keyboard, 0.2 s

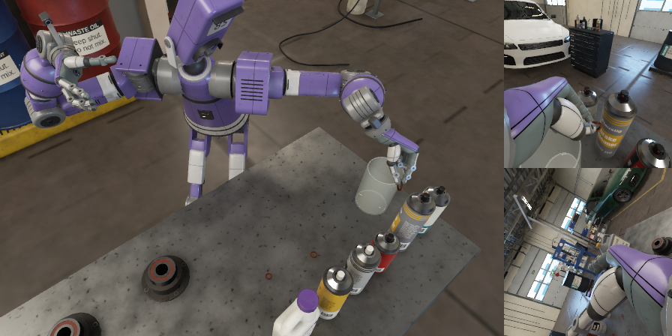R -334 442 628, 96 -8 -27, -25 18 -95, 96, tips 15 -12 123, 21 106 124, 4 106 125, -13 107 122. L 379 692 543, 4 81 -58, -100 0 -7, 0, tips 15 -41 124, 17 -54 125, 7 -45 63, -10 -43 56. Camera 1843, 0 77 64, 100 0 0

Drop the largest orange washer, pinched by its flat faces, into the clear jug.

L> a3 r2 w32
